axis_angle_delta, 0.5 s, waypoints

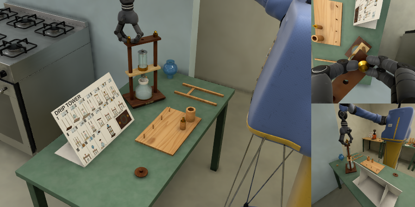R 898 -211 392, -1 0 -100, 100 4 -1, 14, tips 0 -21 158, 15 16 160, -15 16 159. Base. Camera 11 1191 1136, 38 -73 -57, -89 -46 0

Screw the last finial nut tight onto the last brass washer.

position: -0.1 0.0 0.0; rotation: 0.00 0.00 -1.00 14.9; gripper: 0.0; thumb: 0.0 0.7 -0.4; index: 0.0 -0.6 -0.3; middle: 0.0 -0.5 -0.2
base: 0.0 0.0 0.0
